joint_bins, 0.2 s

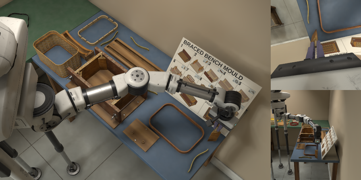R joints -23 92 98 46 -97 -86 116, 930 1 126, 0 -1 -100, -66 75 0, 8. Torso joints 685. Base. Camera 532 -505 1264, 4 54 -84, 100 -8 -1

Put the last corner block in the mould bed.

126 134 127 131 124 124 127 0 128 128 128 128
